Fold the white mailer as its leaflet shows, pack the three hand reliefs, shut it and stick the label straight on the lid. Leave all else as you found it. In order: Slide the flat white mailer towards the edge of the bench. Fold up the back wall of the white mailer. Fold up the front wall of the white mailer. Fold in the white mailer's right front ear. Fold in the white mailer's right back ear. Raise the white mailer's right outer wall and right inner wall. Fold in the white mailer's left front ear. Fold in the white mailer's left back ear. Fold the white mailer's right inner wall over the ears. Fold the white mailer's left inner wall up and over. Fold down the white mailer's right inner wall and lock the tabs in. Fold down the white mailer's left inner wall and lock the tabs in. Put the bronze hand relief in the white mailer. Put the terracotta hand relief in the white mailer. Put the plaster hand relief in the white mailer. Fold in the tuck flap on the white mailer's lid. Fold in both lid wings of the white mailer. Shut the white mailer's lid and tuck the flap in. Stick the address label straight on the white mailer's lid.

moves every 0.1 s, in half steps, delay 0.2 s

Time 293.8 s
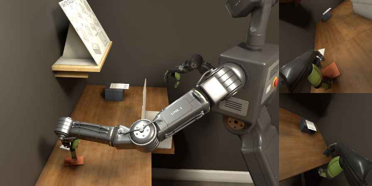C525 R552668648485598515431479569051t515514624i524579625m506579626r490541566l478539560e643661609 L438687502501600504516504401043t515493618i515413619m506456574r490460566l479461559e509633452

L497508497500500502500
L492512493501498504500
hold
L502500500
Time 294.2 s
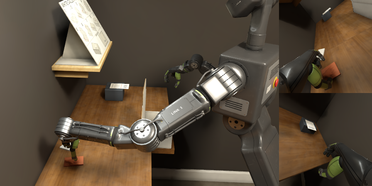C525 R552668648485598515431479569051t515514624i524579625m506579626r490541566l478539560e643661609 L438689501500600504516504401043t515493618i515413619m506456574r490460566l479461559e509633453

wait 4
L502496500
L502494500
hold
hold
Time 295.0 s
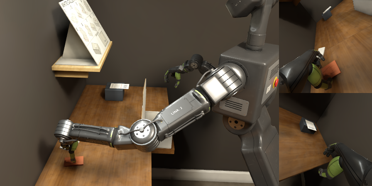C525 R552668648485598515431479569051t515514624i524579625m506579626r490541566l478539560e643661609 L437689501500600504516504401043t515493618i515413619m506456574r490460566l479461559e509633453

L504500501
L504522499
L502542500
L502536502
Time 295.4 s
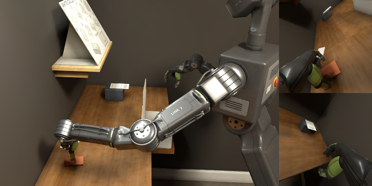C525 R553668648485598515431479569051t515514624i524579625m506579626r490541566l478539560e643661609 L437692501500600504516504401043t515493618i515413619m506456574r490460566l479461559e509634454

L502522502
L502510500
L504508499
hold
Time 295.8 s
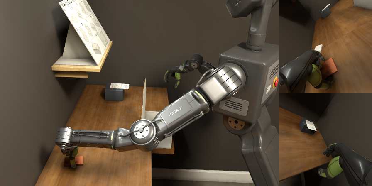C525 R553668648485598515431479569051t515514624i524579625m506579626r490541566l478539560e643661609 L437697501499600504516504401043t516492618i515413619m506456574r490460566l479461559e508635457

hold
L504514499t500498497i500505493
L504520499t500495493
L504522501t499495492i500505492
L505518503t500494493i500502497
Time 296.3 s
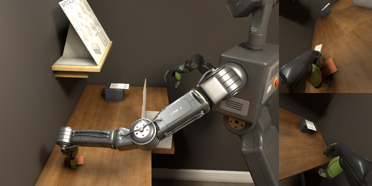C525 R553668648485598515431479569051t515514624i524579625m506579626r490541566l478539560e642661609 L437698501499600503517504401040t516492616i515417615m506456574r490460566l479461559e508635458

Lt501495496i500499502
Lt500499501i500502500
Lt500499502i501506498m500500499r500500498l500500499
Lt499498502i501508498m500500497r500500497l501500497
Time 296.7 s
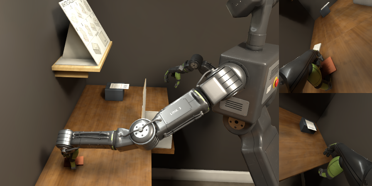C525 R552668648485598515431479569051t515514624i524579625m506579626r490541566l478539560e642661609 L437700501499600504516504401033t516485608i515418612m506456574r490460566l479461559e508636459

Lt500497501i501507498r500500497
Lt500496500i501506498m500500497r500500497l501499497
Lt500494500i501507498m500500497r500500497
L503502497t500491500i501510497m500500497r500500497l500499498
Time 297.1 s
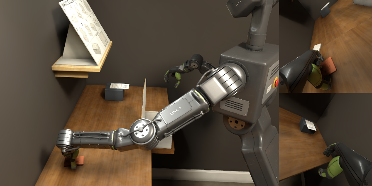C525 R553668648485598515431479569051t515514624i524579625m506579626r490541566l478539560e643661609 L437700501499600504516504401033t515486609i515420611m506456571r490460563l479461556e508636459

L504498499t501491499m500500497r500499498
L504492499t501490499i502511496r500499498
L503484497
L503476497
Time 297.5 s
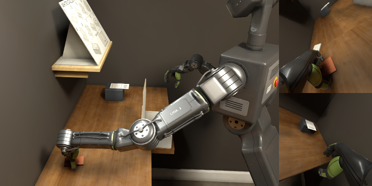C525 R552668648485598515431479569051t515514624i524579625m506579626r490541566l478539560e643661609 L437699501499600504516504401032t515486609i516421609m506456567r490459560l479460554e509636458

L502470500t500489498i501511497
L502464502
L502456500t501488498i502512497
L502450500
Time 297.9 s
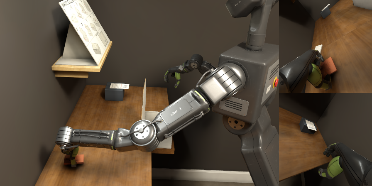C525 R552668648485598515431479569051t515514624i524579625m506579626r490541566l478539560e643661609 L437695501500600504516504401032t516485609i516421609m506456567r490459560l479460554e509635455

L504450499t501486498i502514496m500500499r499499499l500499499
L504466499
Lt500486497i502516495m500499498r500499498
L502496502
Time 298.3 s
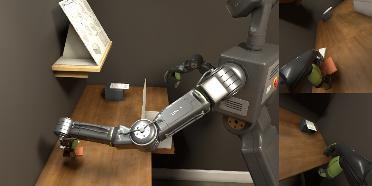C525 R552668648485598515431479569051t515514624i524579625m506579626r490541566l478539560e643661609 L437685501499600504516504401031t516485609i516421610m506456566r490458559l478459553e509632452

Lt501484496i503517494l500500499
B499499501
Lt501483496i503518493m500500499 B494494510
B484484526
